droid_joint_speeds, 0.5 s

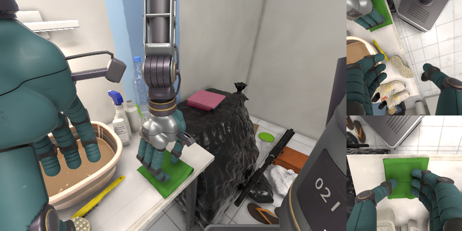R joints 23 53 5 125 75 -23 -142, 477 -264 38, 1 2 -100, 70 71 2, 45, tips 0 -38 232, 37 35 235, 0 35 234, -37 35 235. L joints 0 45 23 110 -52 48 -3, 601 1 287, 0 0 -100, -45 89 0, 126, tips 0 78 232, 37 -76 235, 0 -76 235, -37 -76 235. Torso joints 193. Camera 425 146 519, 4 -84 -54, -100 -2 -4

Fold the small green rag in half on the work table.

[0.06, 0.02, 0.00, 0.01, -0.11, -0.01, 0.06, 0.78, 0.000, 0.000, 0.000, 0.000, 0.000, 0.000, 0.000, 0.000, 0.000, 0.000, 0.000, 0.000, 0.00, 0.00, 0.00, 0.00, 0.00, 0.00, 0.00, 0.37, 0.000, 0.000, 0.000, 0.000, 0.000, 0.000, 0.000, 0.000, 0.000, 0.000, 0.000, 0.000, -0.001]
